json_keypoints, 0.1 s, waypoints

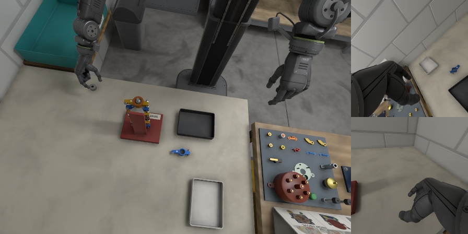R 435 -580 88, 27 43 -86, 66 -73 -16, 26, tips 13 13 104, 13 66 105, 5 37 62, -8 34 55, -18 33 50. L 544 1 359, 0 0 -100, -100 0 0, 26, tips 12 -13 105, 13 -65 105, 5 -37 62, -9 -34 56, -18 -33 50. Base. Camera 823 -266 748, -40 5 -91, -11 99 11
{"right": {"points": [402.8, -631.7, 190.8, 420.0, -562.9, 91.3, 450.6, -596.7, 84.0], "thumb": [12.5, 12.8, 104.3], "index": [12.8, 66.2, 105.3], "middle": [5.1, 37.0, 61.8], "ring": [-8.4, 33.7, 55.2], "little": [-18.3, 33.2, 50.1]}, "left": {"points": [543.7, 0.5, 479.5, 521.0, 0.4, 359.5, 566.5, 0.7, 359.5], "thumb": [12.2, -12.9, 104.5], "index": [12.9, -65.3, 105.2], "middle": [5.2, -36.8, 62.3], "ring": [-8.5, -34.0, 55.6], "little": [-18.0, -33.0, 49.8]}, "base": [0.0, 0.0, 0.000]}

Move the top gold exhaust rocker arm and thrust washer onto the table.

{"right": {"points": [449.7, -558.3, 294.1, 463.7, -486.0, 196.6, 494.3, -518.9, 187.4], "thumb": [12.6, 12.8, 104.3], "index": [12.9, 66.2, 105.3], "middle": [5.1, 37.0, 61.3], "little": [-18.2, 33.2, 50.3]}, "left": {"points": [543.2, 1.1, 479.8, 520.6, 0.7, 359.8, 566.2, 1.4, 359.8], "index": [12.9, -65.4, 105.2], "middle": [5.2, -36.8, 61.6], "ring": [-8.6, -33.8, 54.9], "little": [-17.7, -33.1, 49.8]}, "base": [0.1, -0.2, 0.000]}
